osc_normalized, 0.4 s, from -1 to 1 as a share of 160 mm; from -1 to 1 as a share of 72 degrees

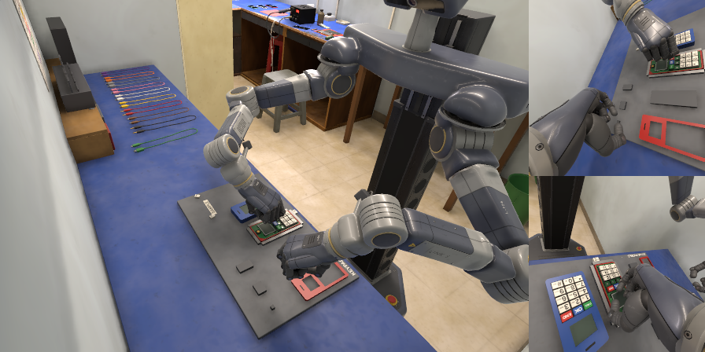R 448 -23 38, -1 -3 -100, -64 77 -1, 8, tips 17 31 106, 18 63 108, 6 44 74, -10 40 66, -21 39 59. L 505 203 104, 0 0 -100, -65 76 0, 7, tips 18 -31 106, 18 -63 107, 7 -43 74, -10 -40 66, -22 -39 60. Base. Camera 805 496 673, -44 -66 -61, -85 53 4

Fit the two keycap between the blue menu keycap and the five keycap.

[0.229, -0.202, -0.002, 0.010, -0.002, -0.511, 0.83, 0.000, 0.000, 0.000, 0.000, 0.000, 0.000, 0.000, 0.000, 0.000, 0.000, 0.000, 0.000, 0.000, 0.000, 0.000, 0.000, -0.002, 0.001, 0.000, 0.000, 0.000, 0.86, 0.000, 0.000, 0.000, 0.000, 0.000, 0.000, 0.000, 0.000, 0.000, 0.000, 0.000, 0.000, 0.000, 0.000, 0.000, 0.000, 0.000, 0.000]
